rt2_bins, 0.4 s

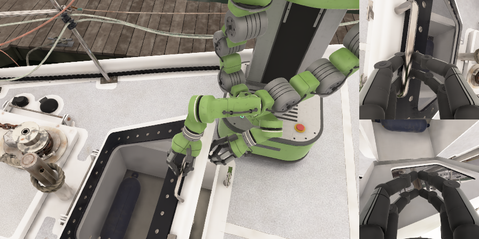R 412 -222 313, 40 -76 -52, 92 34 20, 0, tips 18 -8 146, 18 5 146, -18 6 146, -18 -7 146. L 546 -324 432, 40 -23 -89, 12 -95 30, 0, tips 18 -5 141, 18 -13 148, -18 -11 147, -18 -2 142. Camera 935 -196 1315, -55 -16 -82, -26 97 -1

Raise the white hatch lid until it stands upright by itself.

0 139 106 148 122 124 114 255 128 128 128 128 128 128 128 128 128 128 128 128 128 128 128 126 130 129 254 128 134 131 128 119 134 128 118 134 128 137 133
